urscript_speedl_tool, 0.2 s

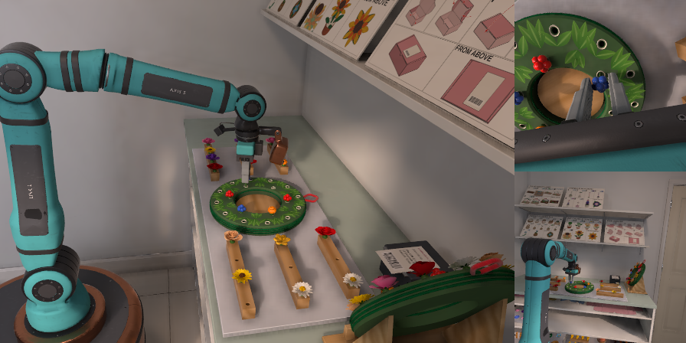R -9 584 1093, 0 100 0, 9 0 100, 23. Base. Camera 1499, 2 46 89, 100 -4 0

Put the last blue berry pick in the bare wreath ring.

speedl(in_tool([-0.001, 0.003, 0.025, 0.00, 0.00, 0.00]), a=5)
rq_move(216)
set_base([0.000, 0.000, 0.00])
